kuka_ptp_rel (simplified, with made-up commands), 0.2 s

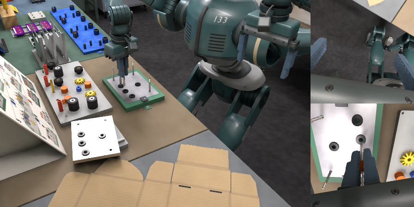R joints 126 36 -117 113 -64 76 -23, 397 -132 103, 0 0 -100, 100 0 0, 6. L joints 156 66 -115 111 -52 115 -133, 308 319 284, 0 0 -100, 0 -100 0, 110. Torso joints 254. Base. Camera 970 606 657, -57 -57 -60, -71 70 0

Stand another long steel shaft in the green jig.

R: PTP_REL {A1 0.09, A2 -0.03, A3 0.09, A4 0.31, A5 0.04, A6 -0.04, A7 0.33}
R: GRIP(0.4)
